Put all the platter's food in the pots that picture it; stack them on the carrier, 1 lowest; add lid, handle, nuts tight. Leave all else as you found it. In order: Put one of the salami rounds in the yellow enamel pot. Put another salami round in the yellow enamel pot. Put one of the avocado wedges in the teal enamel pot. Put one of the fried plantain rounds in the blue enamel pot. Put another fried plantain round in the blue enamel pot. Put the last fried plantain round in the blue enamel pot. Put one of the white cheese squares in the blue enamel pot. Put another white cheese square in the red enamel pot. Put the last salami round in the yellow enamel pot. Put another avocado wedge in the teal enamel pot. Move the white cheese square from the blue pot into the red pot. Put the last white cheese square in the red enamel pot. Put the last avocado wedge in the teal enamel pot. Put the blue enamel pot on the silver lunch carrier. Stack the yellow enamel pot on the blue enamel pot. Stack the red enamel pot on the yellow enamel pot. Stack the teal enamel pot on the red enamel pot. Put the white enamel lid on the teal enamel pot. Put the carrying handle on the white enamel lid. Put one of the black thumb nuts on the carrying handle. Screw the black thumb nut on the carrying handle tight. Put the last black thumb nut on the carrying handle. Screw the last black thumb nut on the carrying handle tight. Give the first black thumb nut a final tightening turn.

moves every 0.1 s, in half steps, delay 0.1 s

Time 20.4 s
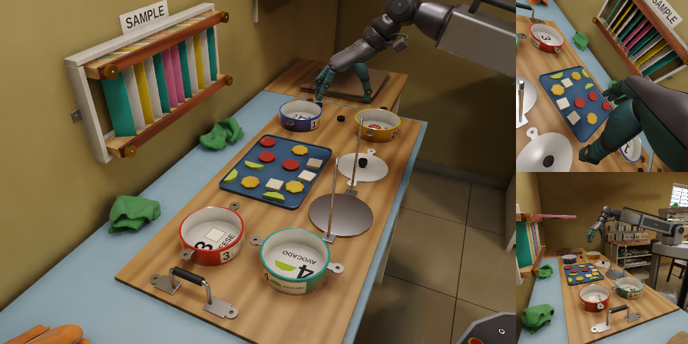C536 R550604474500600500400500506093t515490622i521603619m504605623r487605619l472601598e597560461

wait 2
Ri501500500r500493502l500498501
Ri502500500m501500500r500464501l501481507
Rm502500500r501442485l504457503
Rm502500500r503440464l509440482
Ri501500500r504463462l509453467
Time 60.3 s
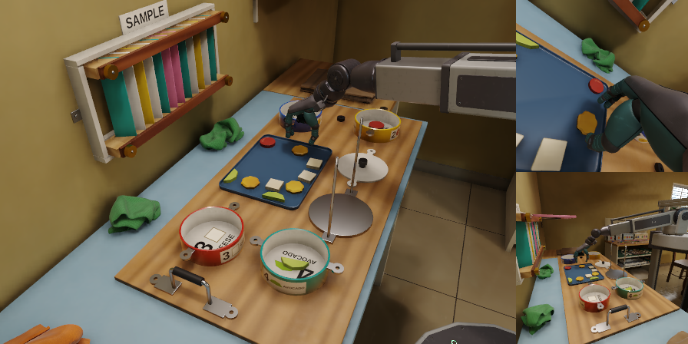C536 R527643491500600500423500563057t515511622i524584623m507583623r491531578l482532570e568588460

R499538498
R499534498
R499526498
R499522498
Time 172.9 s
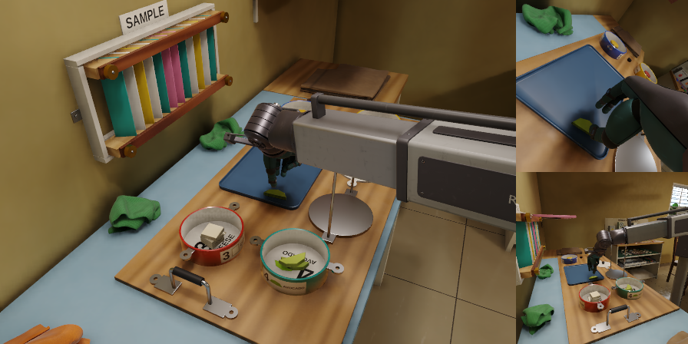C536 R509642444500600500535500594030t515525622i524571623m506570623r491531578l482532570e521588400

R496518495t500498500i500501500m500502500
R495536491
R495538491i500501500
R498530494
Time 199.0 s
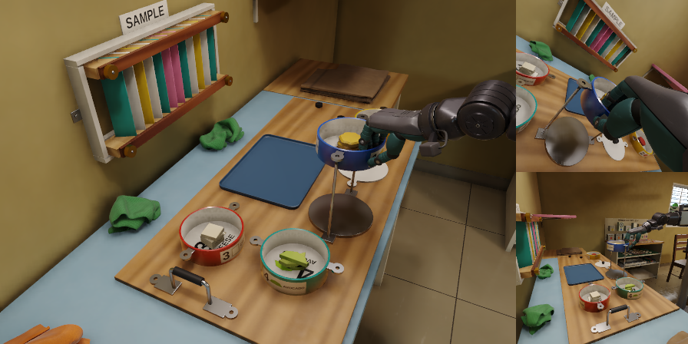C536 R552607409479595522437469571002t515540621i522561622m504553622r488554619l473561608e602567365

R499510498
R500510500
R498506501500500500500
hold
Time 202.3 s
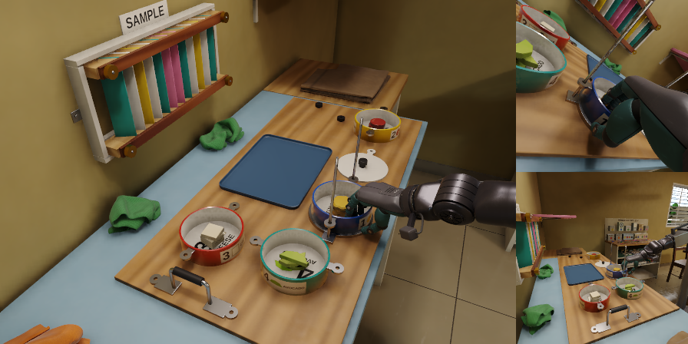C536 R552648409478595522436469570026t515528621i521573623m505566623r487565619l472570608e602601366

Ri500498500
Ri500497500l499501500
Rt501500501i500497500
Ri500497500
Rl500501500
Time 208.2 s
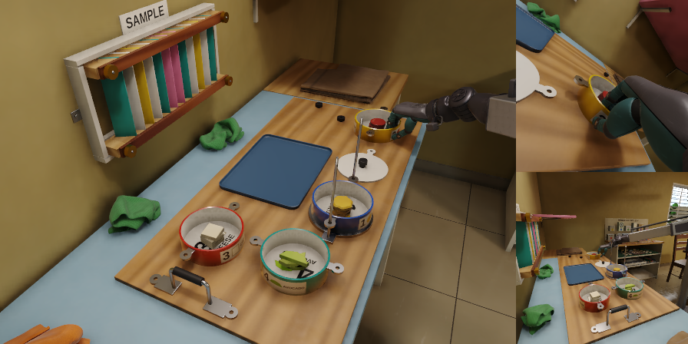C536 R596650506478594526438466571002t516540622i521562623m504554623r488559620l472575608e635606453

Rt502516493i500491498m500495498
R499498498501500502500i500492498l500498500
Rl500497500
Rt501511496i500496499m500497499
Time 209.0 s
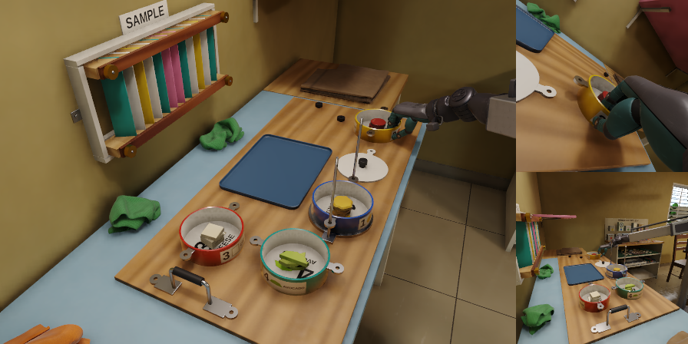C536 R597648506478594525438466571002t516540622i521561623m504553623r488557619l472570608e635604453

R495450491t501514494i499494498
R490446479t501516493i499492498
R480438459t502518492i499491498m501496498l501499500
R470434438t501517493i500491498l500498500
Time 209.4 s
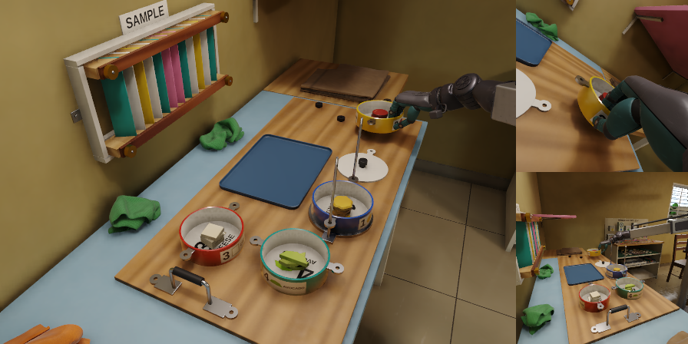C536 R595639504478594526439466571001t516541622i521561622m504553623r488557619l472569608e634598451

R466430427
R466428424
R466428424i500494499l500499500
R466428424
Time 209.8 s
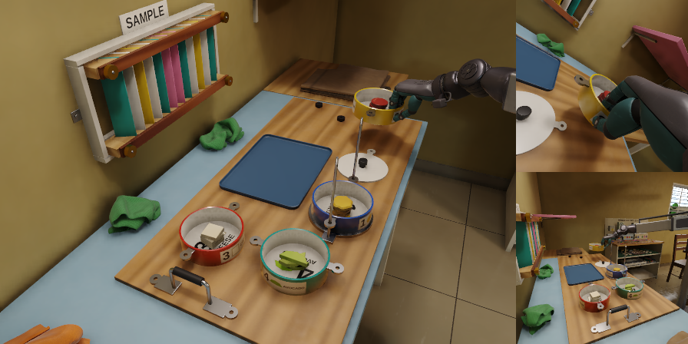C536 R588622486478594526439466571001t516541622i521559622m505553623r488557619l472567608e628581433

R463428424
R463430424
R466430424
R464428422
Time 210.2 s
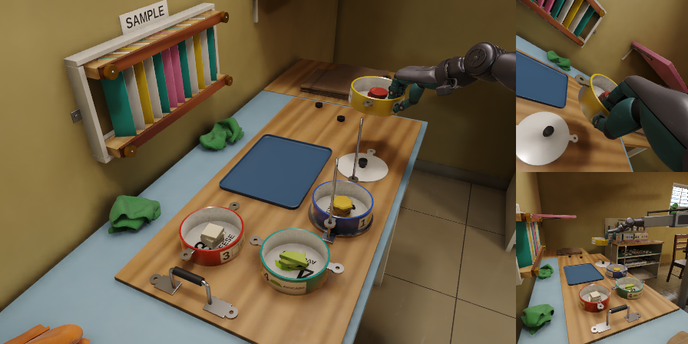C536 R581607470478594526439466571001t516541622i521559622m505553623r488557619l472567608e623568417

R463432421
R462436419
R462442416
R460452411
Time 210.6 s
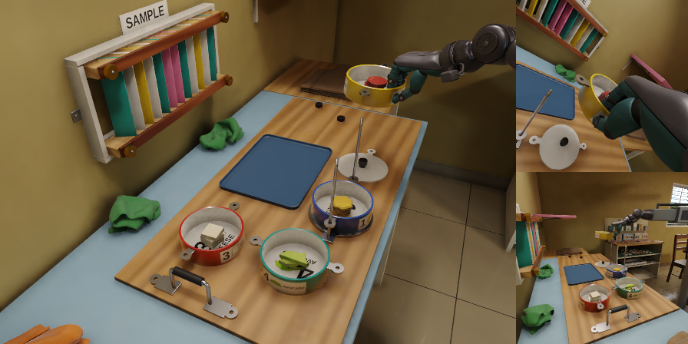C536 R573593452478594526439466571001t516541622i521559622m505553623r488557619l472567608e617557401

R457464408
R454474405
R455484402
R455492402
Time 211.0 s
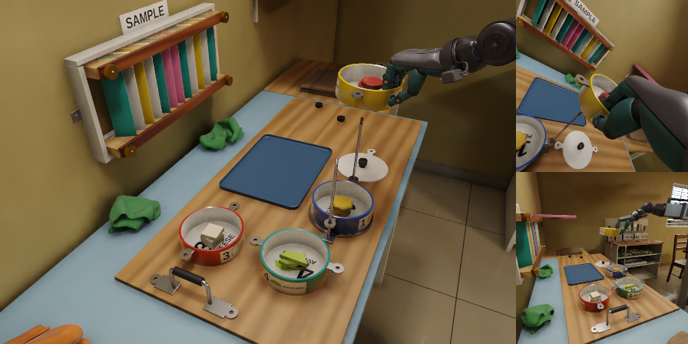C536 R565588434478594526439466571001t516541622i521559622m505553623r488557619l472567608e613553387

R455496402
R457500405
R467514425
R477524452
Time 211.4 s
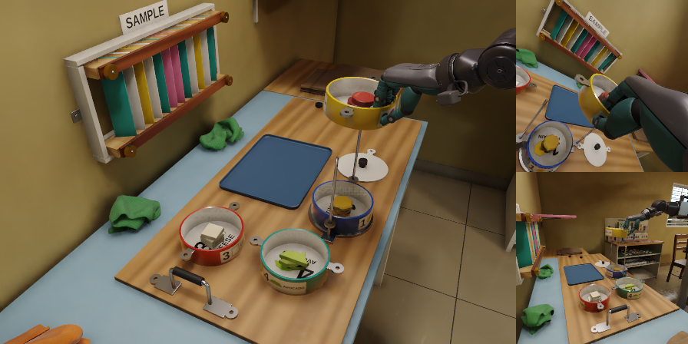C536 R556589412478594526439466571001t516541622i521559622m505553623r488557619l472567608e605553366

R487518476
hold
hold
hold
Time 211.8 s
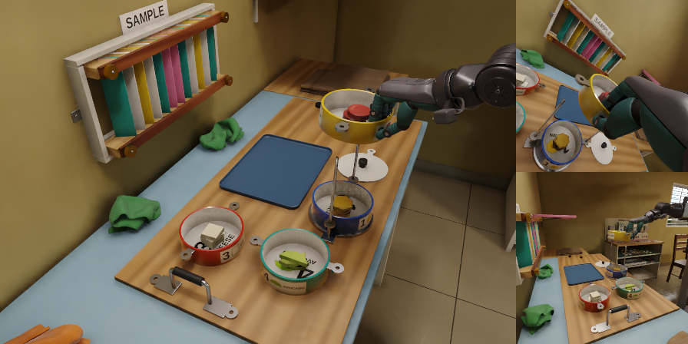C536 R554591409478594526439466571001t516541622i521559622m505553623r488557619l472567608e604555363

hold
R497514503499496496500
R495530504496494493500
R495538504495496494500
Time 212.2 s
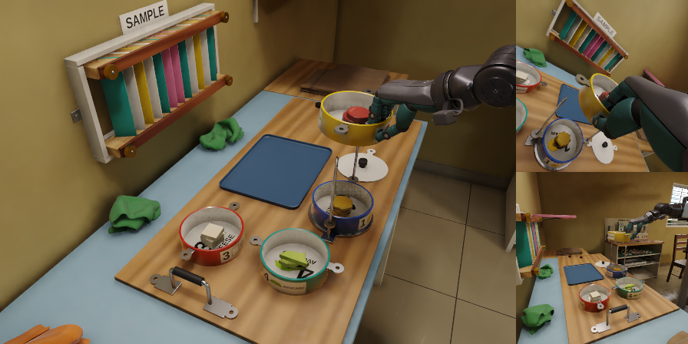C536 R554594410479595524437468570001t516541622i521559622m505553623r488557619l472567608e604556364

R497540503497498497500
R500540500
R499536498
R499522498
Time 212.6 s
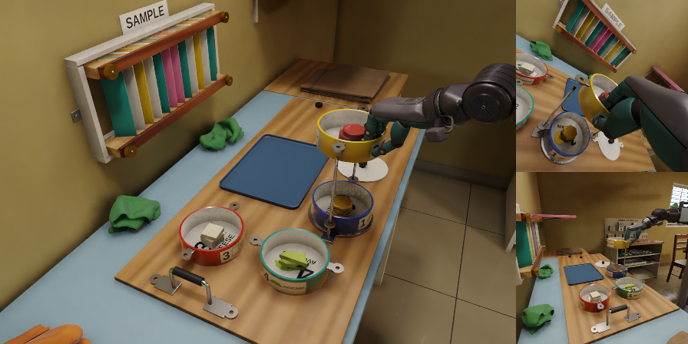C536 R554602410481596522435471570000t516541622i521559622m505553623r488557619l472567608e603562366

hold
hold
hold
hold
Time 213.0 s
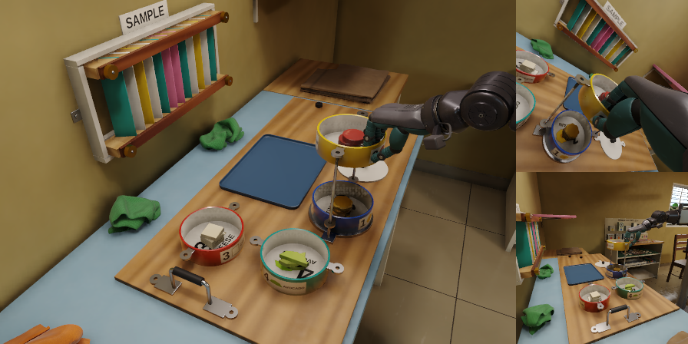C536 R554604410481596522435471570000t516541622i521559622m505553623r488557619l472567608e603564366

R500500500502500499500
R500502500500500497500
R499506498
R497508500
R497510500t501515493i500495499l501499500
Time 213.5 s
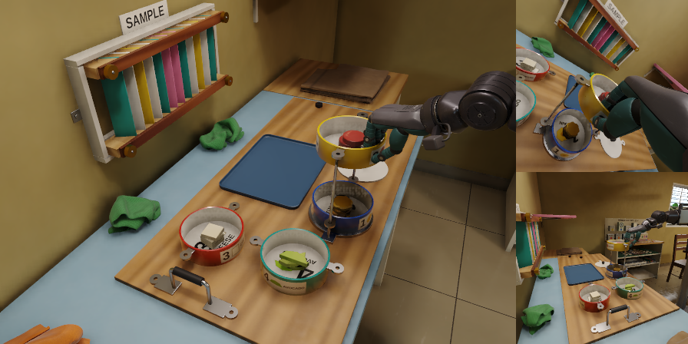C536 R554605410482596521434472570000t516541622i521559622m505553623r488557619l472567608e603565366

R499512498
R499512498
R499510498
hold
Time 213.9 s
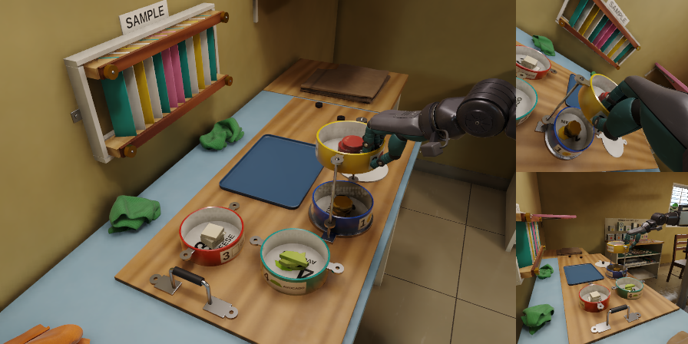C536 R554608410482596521434472570001t516541622i521559622m505553623r488557619l473567608e603567366

R500500500
hold
hold
R497512500501500502500
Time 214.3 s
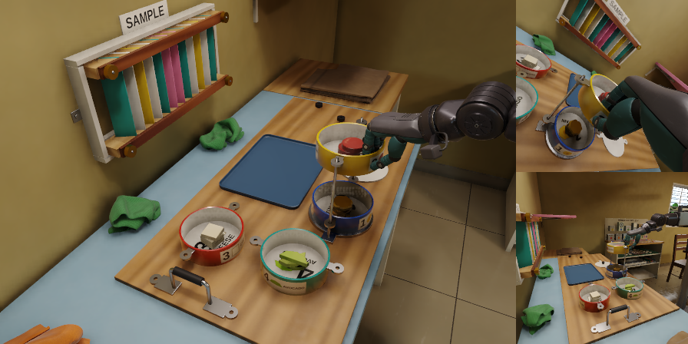C536 R554609410482596521434472570001t516541622i521559622m505553623r488557619l473567608e603567366

R497528500
R499542498501500502500
R499552498
R499560498
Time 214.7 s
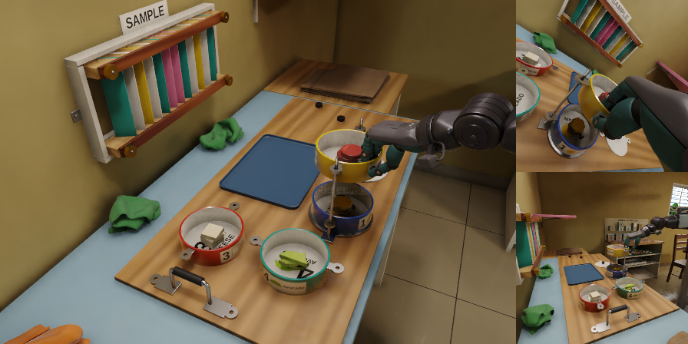C536 R554616410482596521435472570001t516541622i521559622m505553623r488557619l473567608e603575366

R497562500
R500562500
R500558500
R499542498
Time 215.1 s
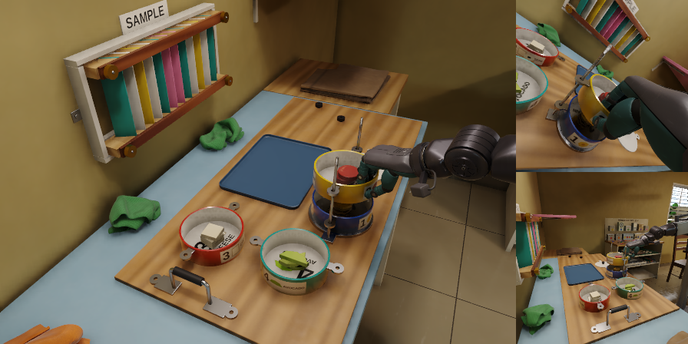C536 R554630410482596521435472570001t516541622i521560622m505553623r488557619l473567608e603586366

R499528498
R499518498
R500514500
R500508500
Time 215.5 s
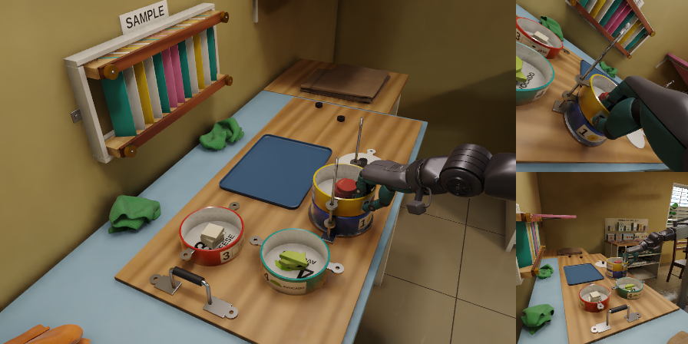C536 R554636410482596522435472570001t516541622i521560622m505553623r488557619l473567608e602590366

Rt501511495i500496499m500497498l499500500
R498502501t500504499i500499500m500499500r500499500
Rt500499500i500501500m500501500r500501500l500501500
hold
Rt500499500i500501500m500501500r500502500l500501500
Rt500499500i500501500m500501500l500502500
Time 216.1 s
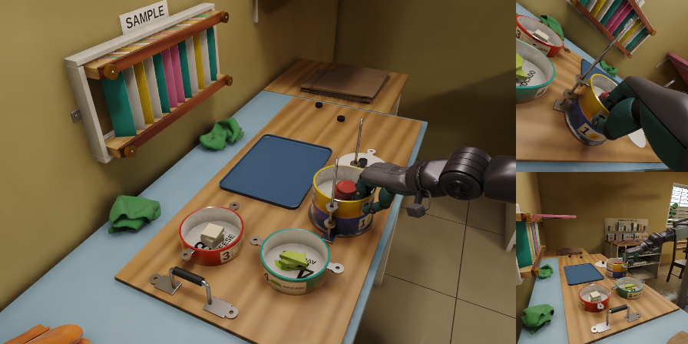C536 R554637410481596522435471570004t517538622i521562623m505554623r488558619l473568608e602590366

Rt500497500i500503501m500503500r500503500l500503500
Rt499492500i500507501m500509500r500507500l500506500
Rt499489500i500509500m500512500r500509500l499509499
Ri500506500r500508500
R499500498i500502500r500504500
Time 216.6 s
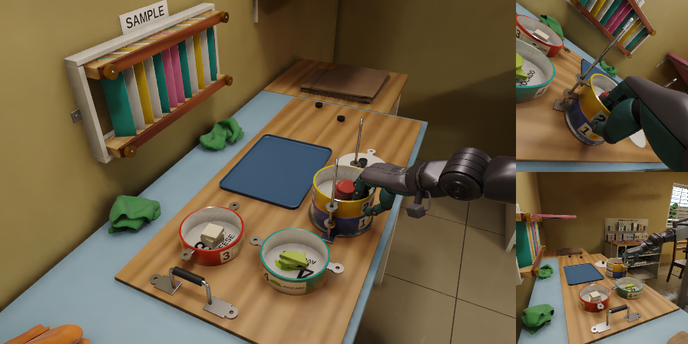C536 R554637410481596522435471570022t516530622i521570624m505565623r488566619l473576607e602591366

Ri500499499l500500501
Ri500498500l500498501
Rl500497501
Rl500497500
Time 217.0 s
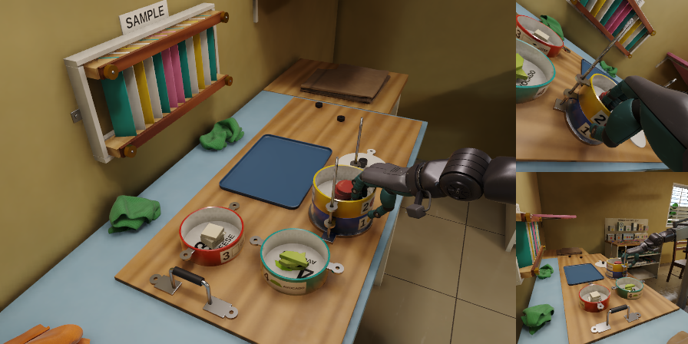C536 R554637410481596522435471570026t515527622i521569623m505567623r488569619l473577607e602591366

Rl500497500
hold
R497496500l500498500
R497472500l500498500
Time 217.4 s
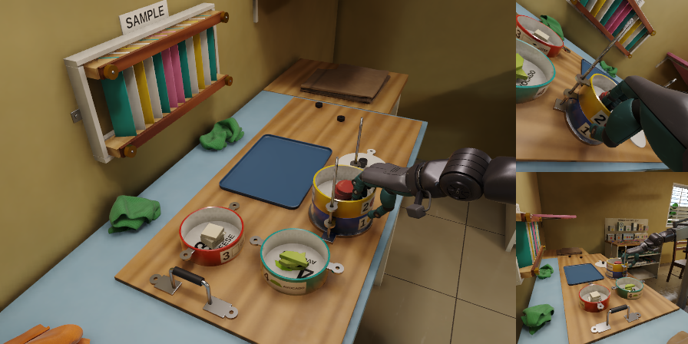C536 R554637410481596522435471570026t515527622i521568623m505567623r488569619l473573607e602591366

R496448495l500498500
R489444472l500498500
R477454443
R466468418501500502500
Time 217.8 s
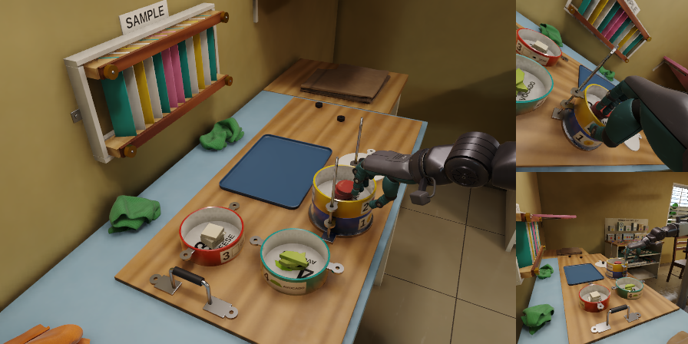C536 R552626404481596522435471570026t515527622i521568623m505567623r488569619l473571607e601581361

R458482406
R447490405501498502500
R434492414
R418494430500498503500
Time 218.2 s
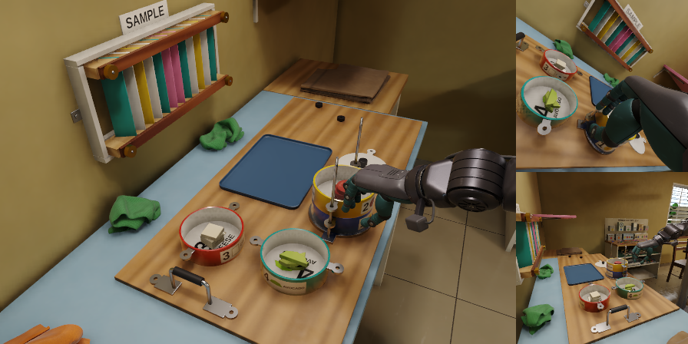C536 R541622384480595523435470569026t515527622i521568623m505567623r488569619l473570607e593579344

R407496445
R399500460m499501500
R396506474501498502500
R393516490
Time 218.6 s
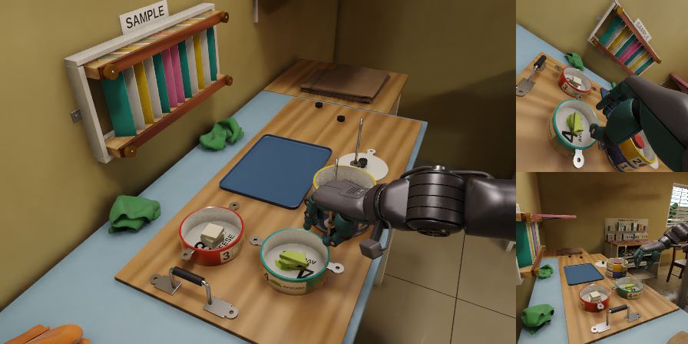C536 R520622375479595523435469569026t515527622i521568623m504568623r488569619l473570607e574580338

R395524504500498503500
R401534523500498503500
R409542539503498503500
R417548551
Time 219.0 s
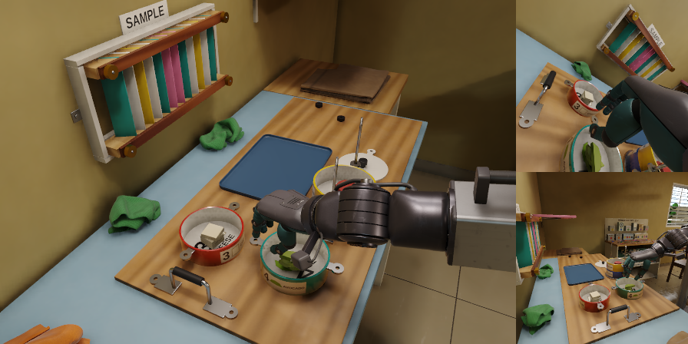C536 R498629378478594524434467568027t515527622i521568623m504568623r488569619l473570607e553587342

R424550556500498503500
R437546552500498503500
R453536541
R476520524
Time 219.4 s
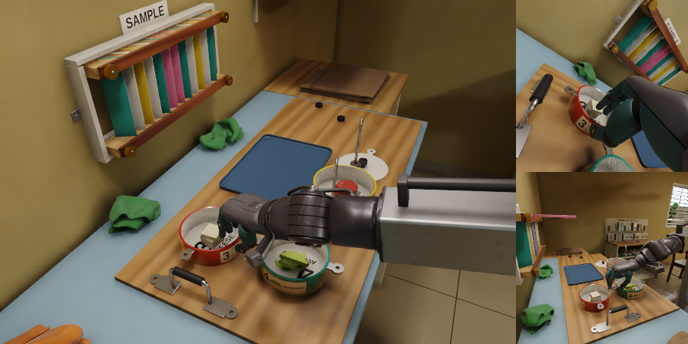C536 R485638387477594524434466567027t515527622i521568623m504568623r488569619l473570607e542594350

hold
hold
hold
hold
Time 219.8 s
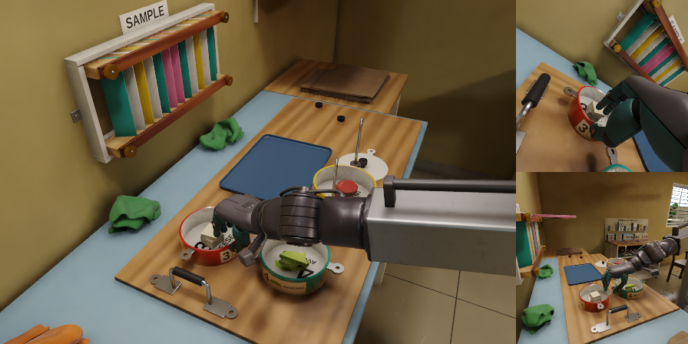C536 R483639389476594524434466567027t515527622i521568623m504568623r488569619l473570607e539596353

hold
hold
R501500502
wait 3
R498512501
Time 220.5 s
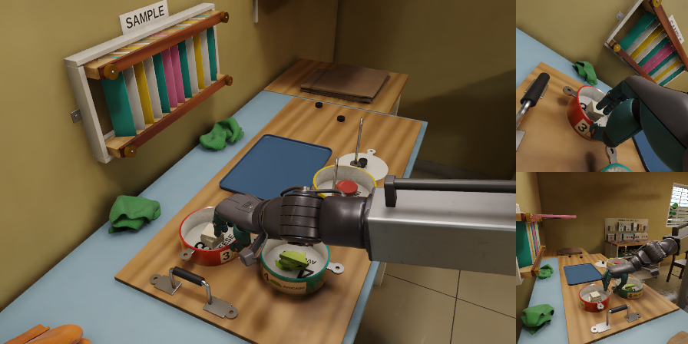C536 R483639390476594524434466567027t515527622i521568623m504568623r488569619l473570607e539596353

R498524501
R498534501
R498538501
R500536500
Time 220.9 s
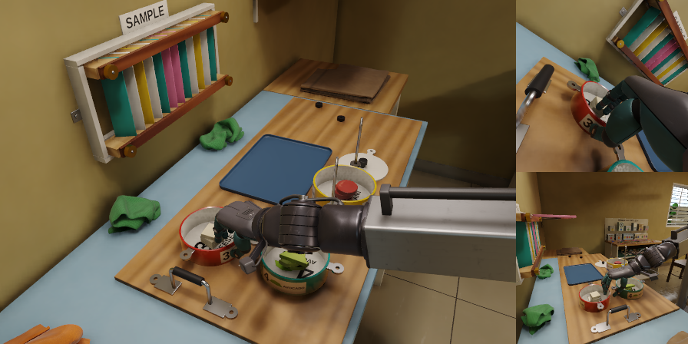C536 R483646390476594524434466567027t515527622i521568623m504568623r488569619l473570607e539602353

R500528500
R500514500
hold
hold
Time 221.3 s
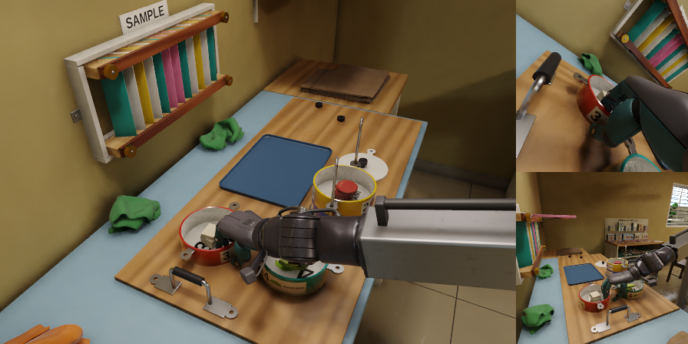C536 R483650390476594524434466567027t515527622i521568623m504568623r488569619l473570607e539606353

Rt500504500i500493499m500497500r500497500l500499500
Rt500505500i500492499m500495500r500496500
Rt500505500i500493499m500495500r500496500
Rt500505500m500495500r500496500
Rt500505500i500502500m500495500r500496500
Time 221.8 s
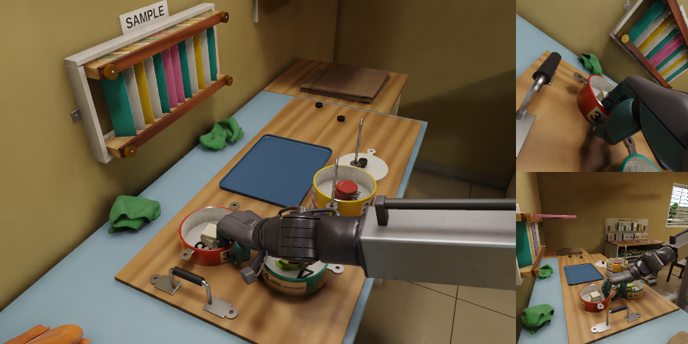C536 R483650390476594524434466567015t516532622i521562623m504563623r488564619l473570607e539605353

Rt499505500m500495500r500496500
Rt499504500m500495500r500496500
Rt500504500m500495500r500496500
Rt500505500i500502500m500495500r500496500
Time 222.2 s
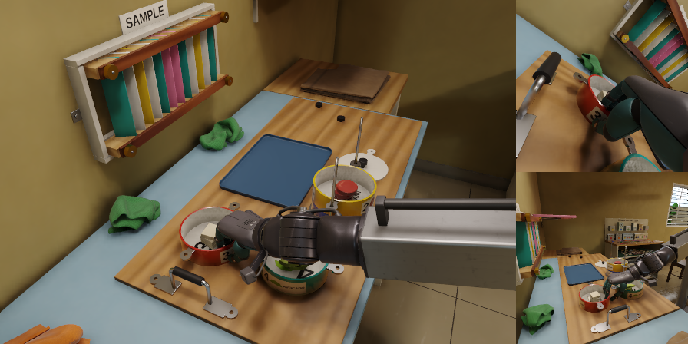C536 R483650390476594524434466567008t515537622i521564623m504556623r488559619l473570607e539606353

Rt500500499m500495500r500496500
Rt501506497i499498500m501499499l500499500
Rt502513494i499493499m501498498r500498499l500498500
Rt502518492i499490498m501496497r500497499
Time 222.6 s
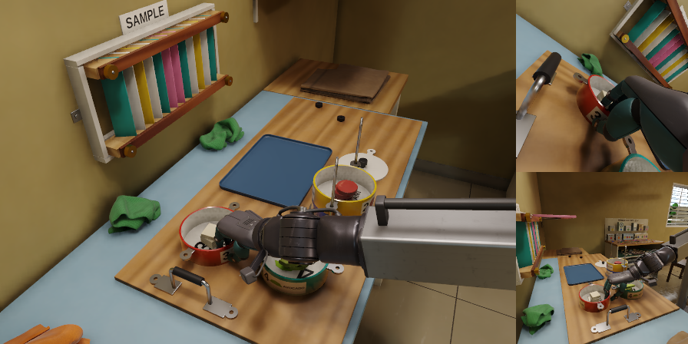C536 R483650390476594524434466567005t515539621i521562623m504555623r488557620l473570607e539606353

Ri500493498l500498500
Rt501515494m500495498l500497500
Rr500497499
Ri500496499
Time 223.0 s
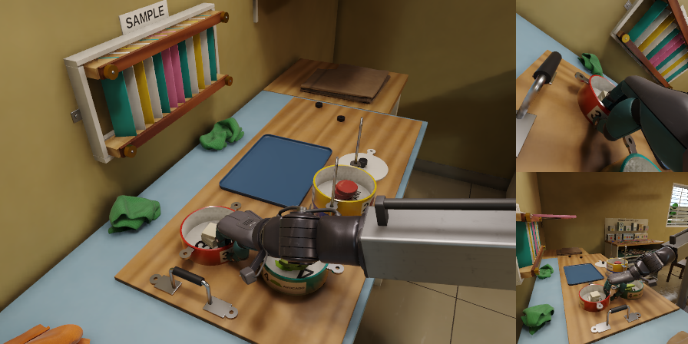C536 R483650390476594524434466567002t516540621i521560622m504554623r488556620l473568607e539606353

Rt500512495i500497499m500496498
Rt500513494i500495499m500495497r501497499
Rt500514494
hold
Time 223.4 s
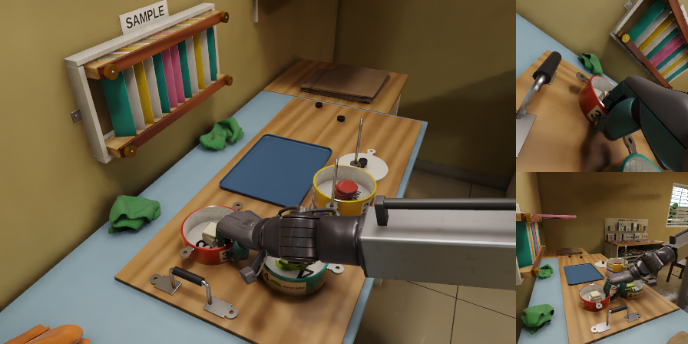C536 R483650390476594524434466567002t516540621i521561622m504554622r488556619l473568608e539606353

R499498498t499509497i500497500m501497499r500498499
hold
Ri500496499
Ri500494498r500499500
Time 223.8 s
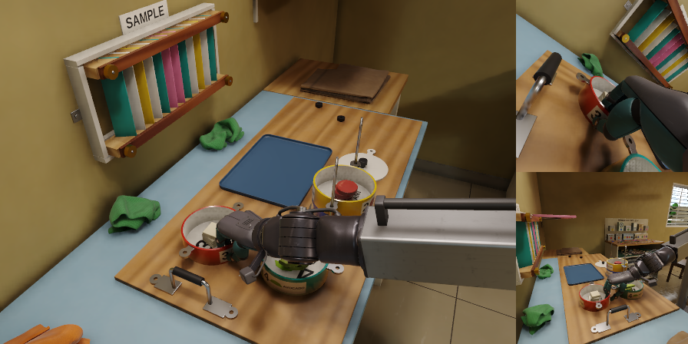C536 R483650390476594524434466567004t516540622i521563623m504554623r488555619l473567607e539605353

hold
R500496500
R500480500i500498499r500498499
R500460500
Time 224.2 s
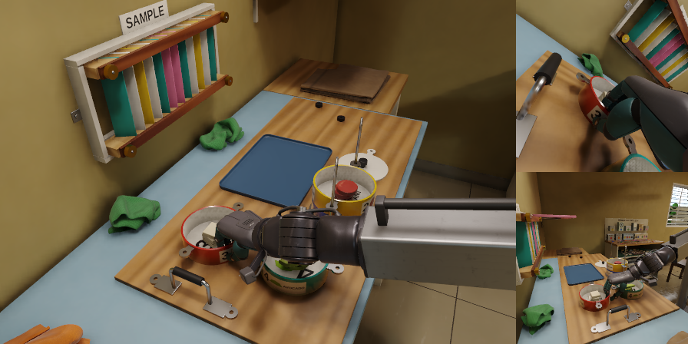C536 R483648390476594524434466567003t516540622i521562622m504554623r488556619l473567607e539604353

R501450502
R507444502t499511495i500493499
R515430505t499512495i500492499m500496498
R525416507501498502500t499514494i500491498
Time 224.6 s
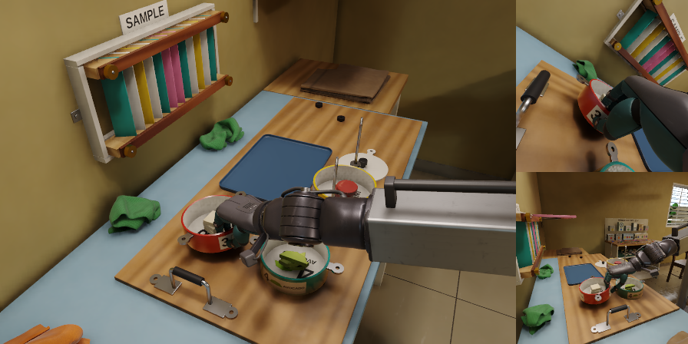C536 R485636390476594524434467567004t516539622i521563622m504554623r488555619l473567607e541593353

R532406509
R532402509
R533400511503498500500i500494499r500498499
R533400511
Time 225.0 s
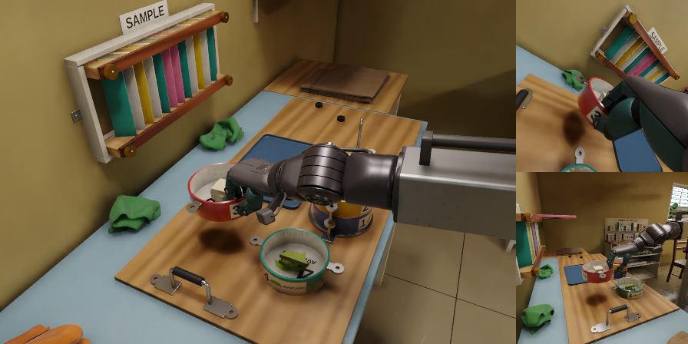C536 R492615392476594524433466566003t515539622i521561622m504554622r487555619l473567607e548576355

R536402511500498500500
R540404513500498500500
R554414517
R568428520501498502500
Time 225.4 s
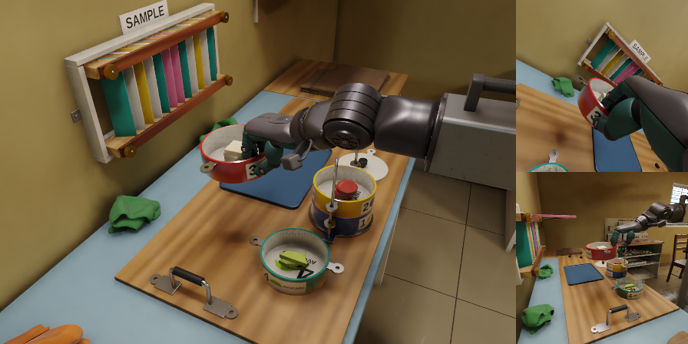C536 R501595395476594523432466565004t515539622i521562623m504554622r487555619l473567607e558558357

R582446524
R593466528502498499500
R599484528502498499500
R599496528
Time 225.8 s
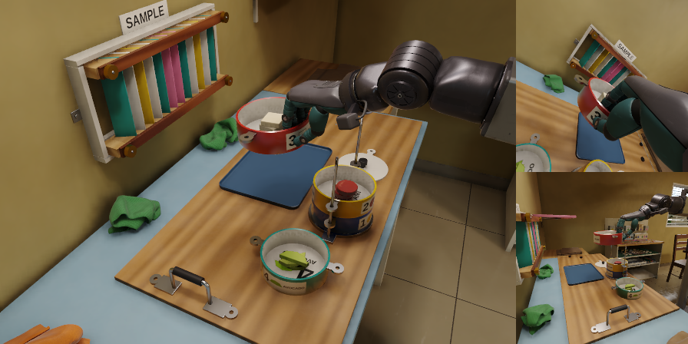C536 R521587401475594523431466564004t515539622i521562623m504554622r487555619l473567607e576552361

R599502528501498502500
R599506528
R597510530
R594512529502498499500
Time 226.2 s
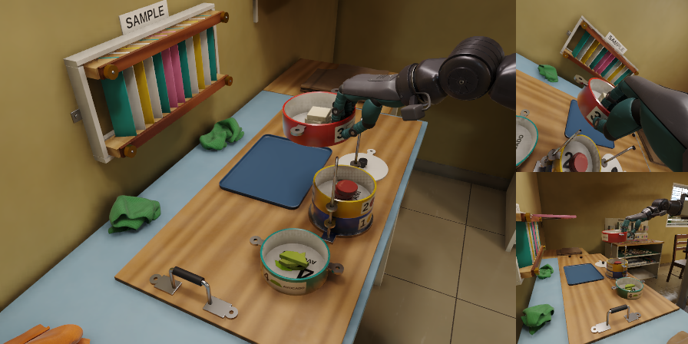C536 R543589407474594523431465563004t515539622i521562623m504554622r487555619l473567607e597554365

R581512523
R560510517
R532506509500500500500
hold
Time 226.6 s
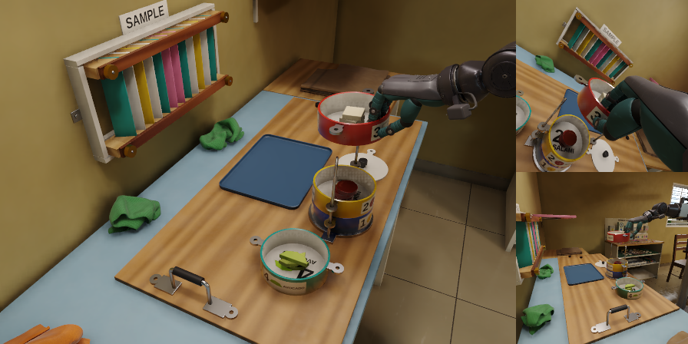C536 R556591411474594522430466562004t515539622i521562623m504554622r487555619l473567607e609555368

hold
hold
hold
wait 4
R497502500501494504500t500514494i499492498m500498499r501498499l501499500
